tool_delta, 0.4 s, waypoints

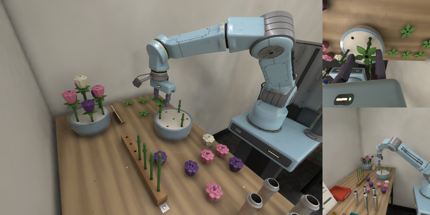R -6 321 565, -4 100 -4, -71 0 71, 51. Base. Camera 482, 2 54 84, 100 -3 0

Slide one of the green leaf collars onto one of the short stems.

R500499502500500500495 B500500500
